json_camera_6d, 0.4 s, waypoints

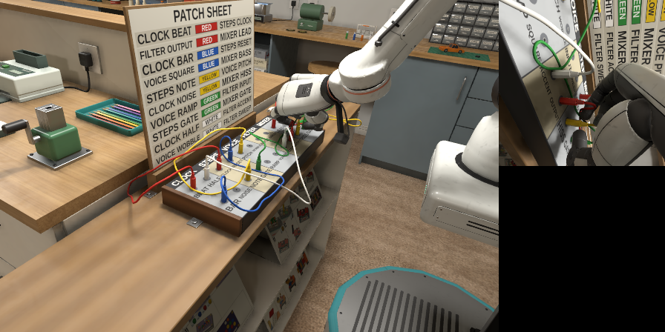R 135 -110 900, 19 28 94, -94 -23 26, 8, tips 24 46 155, 25 88 157, 9 62 106, -14 58 94, -30 55 85. Base. Camera 421, 6 -86 -51
{"arm": {"position": [0.135, -0.110, 0.900], "rotation": [-0.290, 0.932, -0.216, -0.938, -0.232, 0.257], "gripper": 0.008, "thumb": [0.024, 0.046, 0.155], "index": [0.025, 0.088, 0.157], "middle": [0.009, 0.062, 0.106], "ring": [-0.014, 0.058, 0.094], "little": [-0.030, 0.055, 0.085]}, "base": [0.000, 0.000, 0.000]}

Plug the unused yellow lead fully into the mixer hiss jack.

{"arm": {"position": [0.132, -0.127, 0.874], "rotation": [-0.313, 0.921, -0.233, -0.942, -0.269, 0.203], "gripper": 0.009, "thumb": [0.024, 0.045, 0.155], "index": [0.025, 0.089, 0.157], "middle": [0.009, 0.062, 0.106], "ring": [-0.014, 0.058, 0.094], "little": [-0.030, 0.055, 0.085]}, "base": [0.000, 0.000, 0.000]}
